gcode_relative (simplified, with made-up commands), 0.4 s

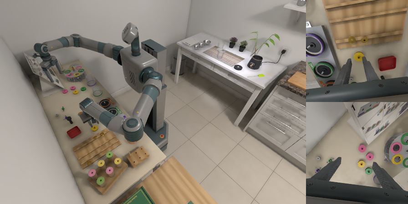R 582 -456 208, 0 0 -100, -78 -62 0, 108. L 531 114 100, -1 -23 -97, 100 0 -1, 37. Base. Camera 632 909 1048, -44 -53 -72, -78 63 0

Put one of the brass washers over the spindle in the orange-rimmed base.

T1 G91 G1 X0.0 Y0.4 Z0.2
T2 G91 G1 X71.4 Y84.4 Z-13.8 A-5.0 B0.1 C-0.1 S37.1
